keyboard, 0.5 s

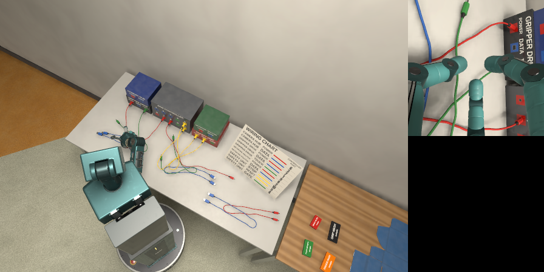R -379 1556 834, -24 54 81, 75 -43 51, 25, tips 0 -21 152, 18 10 152, -18 11 152. Base. Camera 2449, 7 88 47, 100 -8 0

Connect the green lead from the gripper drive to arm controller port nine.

> a53 f32 w57 k1 q11 x1
